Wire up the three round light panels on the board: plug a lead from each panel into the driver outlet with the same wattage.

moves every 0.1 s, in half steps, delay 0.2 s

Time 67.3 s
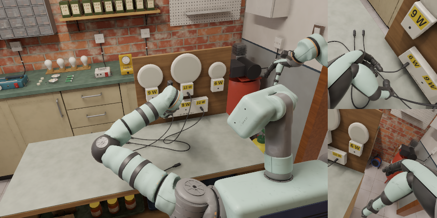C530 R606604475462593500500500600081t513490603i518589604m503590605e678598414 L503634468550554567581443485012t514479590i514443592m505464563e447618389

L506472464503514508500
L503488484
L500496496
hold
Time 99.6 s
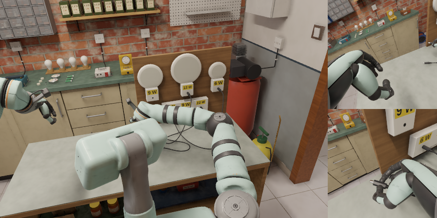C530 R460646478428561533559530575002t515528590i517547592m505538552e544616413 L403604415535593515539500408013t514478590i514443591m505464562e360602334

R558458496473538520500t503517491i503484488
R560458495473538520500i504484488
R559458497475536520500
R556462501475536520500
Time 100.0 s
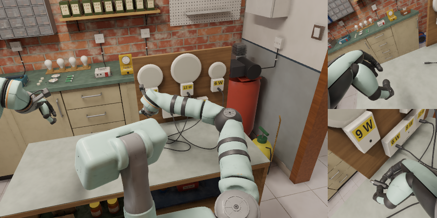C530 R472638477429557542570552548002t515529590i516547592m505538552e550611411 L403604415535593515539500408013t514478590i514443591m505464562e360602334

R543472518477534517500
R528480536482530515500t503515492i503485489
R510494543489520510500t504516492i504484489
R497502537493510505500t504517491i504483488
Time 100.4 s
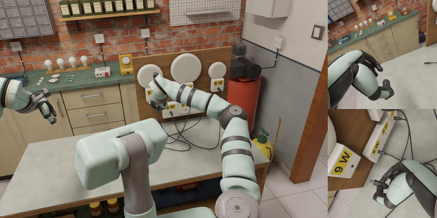C530 R482632482433555550570568520002t514529590i515547592m505538552e550608410 L404604415535593515539500408013t514478590i514443591m505464562e360602334

R497502520
hold
Rt503515492i504485489
Rt502510495i502488492
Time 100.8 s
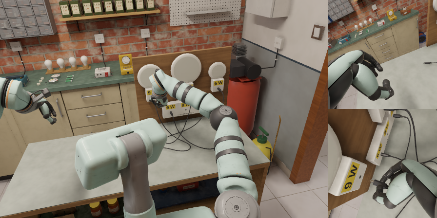C530 R481632487434555551570570514002t515529590i515547592m505538552e545609411 L403605415535593515539500408013t514478590i514443591m505464562e360602334

Rt502507498i502492495
R500498504
R499496513500498500500
R498496518503496501500t502507497i500491494
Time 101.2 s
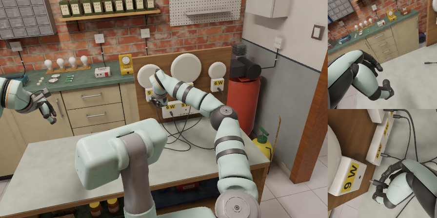C530 R481632488434555552570570514002t515528590i517547592m505538552e544609411 L403604415535593515539500408013t514478590i514443591m505464562e360602334

R498496518503496501500t502508496i501490493
R499496513t502507497i501491494
Rt501508496
R504496499t501507497i502492495
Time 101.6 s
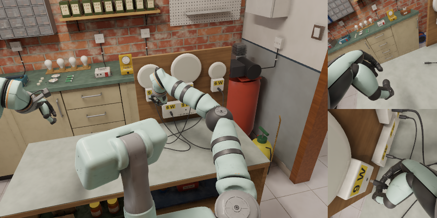C530 R480632492433554550569570517002t516528590i515547592m505538552e540610411 L403604415535593515539500408013t514478590i514443591m505464562e360602334

hold
hold
hold
R501498497
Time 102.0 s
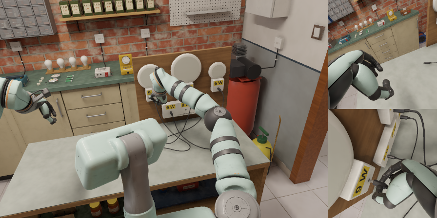C530 R480632492433554550569570517002t516528590i517547592m505538552e540610411 L403604415535593515539500408013t514478590i514443591m505464562e360602334

hold
R501500497
R502500499497500499500
R501498502
R499498503
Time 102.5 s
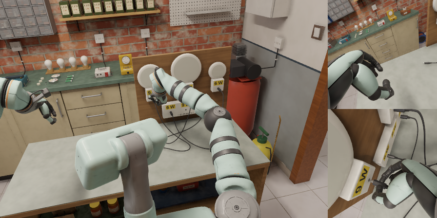C530 R480632493433555550569570516002t516528590i517547592m505538552e539610412 L403604415535593515539500408013t514478590i514443591m505464562e360602334

R501498504
R503498508
R501498508t502509497i501490493
R499498509t503511496i501488492
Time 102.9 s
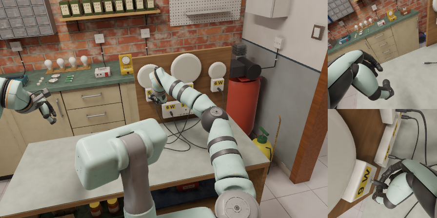C530 R480632494433555550570570516002t515528590i517547592m505538552e537610412 L403604415535593515539500408013t514478590i514443591m505464562e360602334

R498498511t504513495i502487491
R498500511t504515494i503486490
R497500510t504516492i503484488
R501500508t504517492
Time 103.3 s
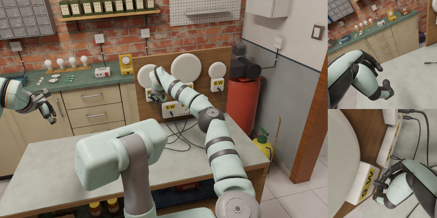C530 R479632496433555550569570516002t515528590i516547591m505538552e533611411 L404604415535593515539500408013t514478590i514443591m505464562e360602335

R500500506
hold
hold
R501500502
R502500495
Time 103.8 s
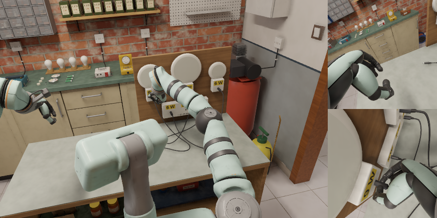C530 R479632496433555550569570516002t514528590i516547591m505538552e532611411 L404604415535593515539500408013t514478590i514443591m505464562e360602335

hold
hold
hold
Rt502509496i502491495
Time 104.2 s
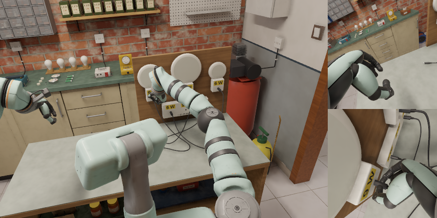C530 R479632496433555550570570516002t515528590i516547591m505538552e534611412 L403605416535593515539500408013t514478590i514443591m505464562e360602335

Rt500499500i500499500
Ri500501500
Rt499498500i498501499
Rt500498500i499502499
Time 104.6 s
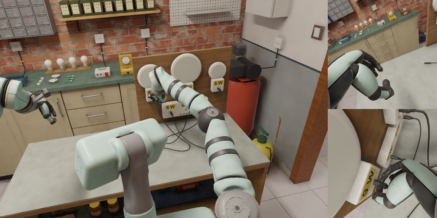C530 R480632495433555550570570516003t516527590i517547592m505538552e534611412 L403604415535593515539500408013t514478590i514443591m505464562e360602335

Rt500497501i499503500
Rt499493500i498509500m500499504
Rt499494500m500500505
Rt499498500m500500505
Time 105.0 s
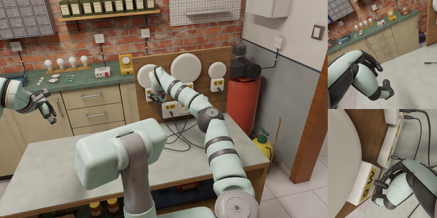C530 R479633496433555550570570516008t515524590i515550591m505538552e534611412 L403605415535593515539500408013t514478590i514443591m505464562e360602334

Rt500501500i500502500m500500504
Rm500500504
Rm500500504
Rm500500504
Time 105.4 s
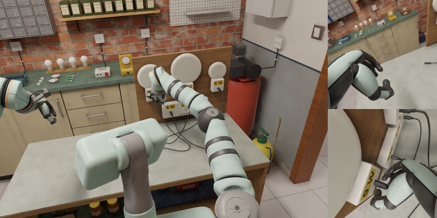C530 R480632496433555550570570516014t514521590i514557591m505538558e534611411 L403604415535593515539500408013t514478590i514443591m505464562e360602334

Rm500500504
Rm500499504
R504496494m500499504
R509490490m500499503
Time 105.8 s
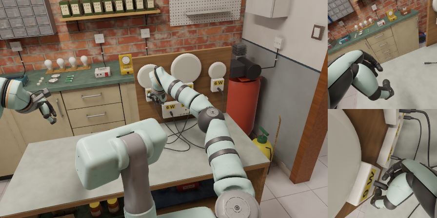C530 R480632496433555550570570516014t514521590i514557591m505538562e534611411 L403604415535593515539500408013t514478590i514443591m505464562e360602334

R516486486m500499502
R524480478500498500500m500500498
R529474462506490498500m500500497
R531470440512480491500
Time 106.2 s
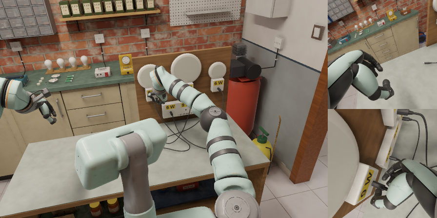C530 R482631494433555550570570516013t514521590i514557591m505536566e540609411 L403605415535593515539500408013t514478590i514443591m505464562e360602334

R533468422517472487500
R530468414519468487500
R525472416520466484500
R514476422521464482500
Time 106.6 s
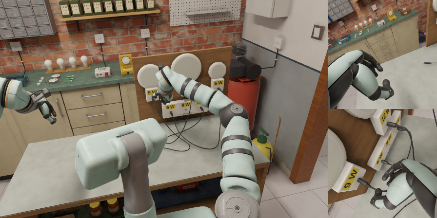C530 R488625480429555545570562534013t514521590i514557591m505536563e560605406 L403604415535593515539500408013t514478590i514443591m505464562e360602334

R494488438522464483500
R472502459522462483500
R452514479523460481500
R436524494523462481500
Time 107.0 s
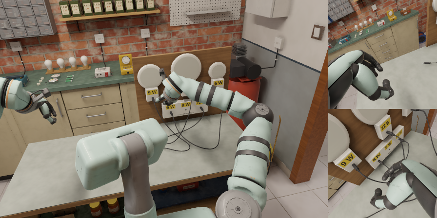C530 R488621465426557535564545562013t514521590i514557591m505536563e569604402 L404604415535593515539500408013t514478590i514443591m505464562e360602334

R430530500523462483500
R428530501523462483500
R430532500524462485500
R430540502524462485500
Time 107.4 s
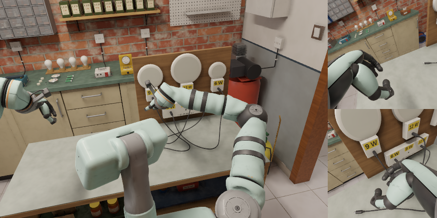C530 R474628464427563524548523585013t514521590i514557591m505536563e562607406 L403605416535593515539500408013t514478590i514443591m505464562e360602335

R443556502520468486500
R464574501515478490500
R482576498509486497500
R497566499506492498500
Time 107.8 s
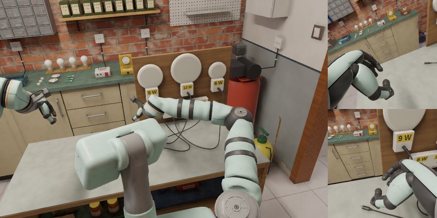C530 R460639464430569516526504597013t514521590i514557591m505536563e555614411 L403604415535593515539500408013t514478590i514443591m505464562e360602335

R501544497
R501516497
hold
hold
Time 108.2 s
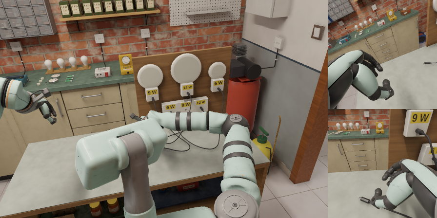C530 R458652464430570515520500598013t514521590i514557591m505536563e555620412 L404604415535593515539500408013t514478590i514443591m505464562e360602334

hold
R482506502
R460516506
R448532509501502502500
